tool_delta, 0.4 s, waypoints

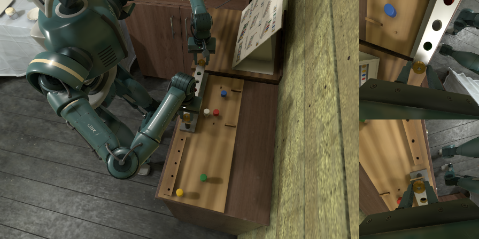R -28 802 459, 0 100 0, -96 0 27, 28. L 42 801 737, 0 100 0, -100 0 10, 38. Base. Camera 917, -6 87 49, 100 7 0

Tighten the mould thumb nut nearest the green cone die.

R501500499500500503510 L500500500500500498462 B500500500
